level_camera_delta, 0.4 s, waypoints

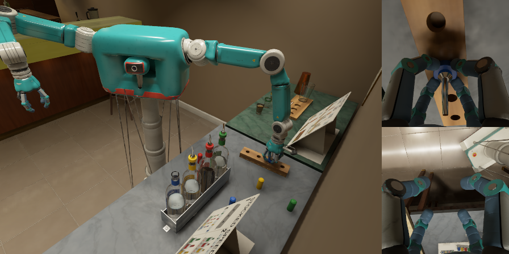R -633 460 765, 1 100 0, 100 -1 -3, 56, tips 0 -35 123, 34 0 123, 0 35 123, -35 0 123. L 426 768 775, 1 100 1, 1 1 -100, 24, tips 0 18 122, 19 0 122, 0 -19 122, -19 0 122. Base. Camera 814, 1 59 81, 100 -2 0

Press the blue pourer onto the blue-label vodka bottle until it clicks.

R500500500500500500501t500500500i500500500m500500500r500500500 L499479500500500500484t500471479i460500466m500540467r540500466 B500500500
